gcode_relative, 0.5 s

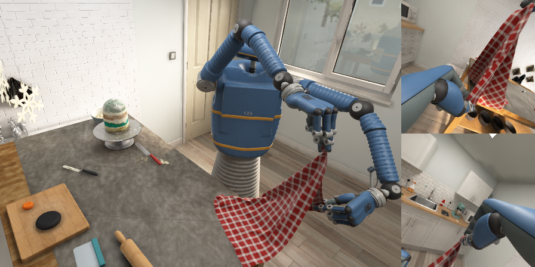R 832 188 471, 48 22 -85, 77 35 53, 0, tips 26 62 199, 30 86 201, 11 72 101, -19 69 90. L 768 301 94, -37 -78 -51, -90 43 0, 0, tips 27 -60 199, 32 -85 201, 11 -72 101, -19 -69 90. Camera 1649 -242 960, -86 -3 -50, -6 100 5

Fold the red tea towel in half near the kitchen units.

T1 G91 G1 X-5.6 Y-72.9 Z46.7 A0.5 B-1.1 C-0.1 S0.0
T2 G91 G1 X-32.0 Y-49.5 Z71.3 A1.6 B-3.4 C3.4 S0.0
